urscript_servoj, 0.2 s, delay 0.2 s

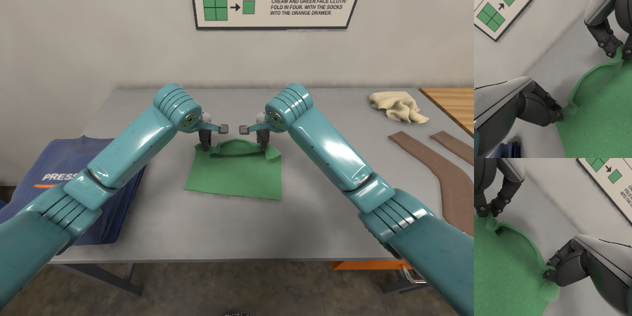R joints 57 11 -43 92 18 -92 39, 590 -75 894, -3 0 -100, 100 8 -3, 0, tips 14 36 125, 22 49 125, 4 47 126. L joints 59 16 -46 94 22 -91 44, 588 92 894, -3 -1 -100, -100 4 3, 0, tips 16 -37 126, 21 -51 126, 7 -53 126. Torso joints 266. Base. Head 0 49. Camera 163 0 1318, 66 0 -75, 0 -100 0
servoj([0.9895, 0.1951, -0.7439, 1.6087, 0.3200, -1.5998, 0.6747]) # right
rq_move(255) # right
set_thumb([0.014, 0.036, 0.125]) # right
set_index([0.022, 0.049, 0.125]) # right
set_middle([0.004, 0.047, 0.126]) # right
servoj([1.0261, 0.2839, -0.8108, 1.6434, 0.3916, -1.5880, 0.7736]) # left
rq_move(254) # left
set_thumb([0.016, -0.037, 0.126]) # left
set_index([0.021, -0.051, 0.126]) # left
set_middle([0.007, -0.053, 0.126]) # left
set_torso([0.266])
set_base([0.000, 0.000, 0.0000])
set_head([0.0014, 0.8498])

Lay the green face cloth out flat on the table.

servoj([1.0542, 0.1482, -0.7365, 1.3778, 0.3718, -1.4896, 0.5694]) # right
set_thumb([0.021, 0.076, 0.103]) # right
set_index([0.017, 0.023, 0.110]) # right
set_middle([0.006, 0.033, 0.117]) # right
servoj([1.0734, 0.2225, -0.8102, 1.4356, 0.4018, -1.5217, 0.7301]) # left
rq_move(255) # left
set_thumb([0.021, -0.080, 0.102]) # left
set_index([0.018, -0.023, 0.111]) # left
set_middle([0.005, -0.038, 0.117]) # left
